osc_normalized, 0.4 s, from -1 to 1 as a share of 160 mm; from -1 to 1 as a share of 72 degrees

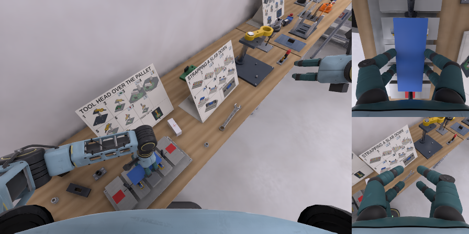R 498 -390 1268, 76 7 -64, 9 -100 0, 24, tips 19 -20 131, 19 20 131, -19 20 131, -19 -20 131. L 305 135 903, -16 16 -97, 71 70 0, 49, tips 19 32 131, 19 -33 131, -19 -33 131, -19 32 131. Base. Head 0 57. Camera 123 -1 1587, 54 0 -84, 0 -100 0

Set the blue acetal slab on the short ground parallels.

[0.000, 0.000, 0.000, 0.000, 0.000, 0.000, 0.57, 0.000, 0.000, 0.000, 0.000, 0.000, 0.000, 0.000, 0.000, 0.000, 0.000, 0.000, 0.000, -0.008, 0.001, -0.047, -0.006, 0.001, 0.006, 0.39, 0.000, 0.000, 0.000, 0.000, 0.000, 0.000, 0.000, 0.000, 0.000, 0.000, 0.000, 0.000, 0.000, 0.000, 0.000, 0.000, 0.000]
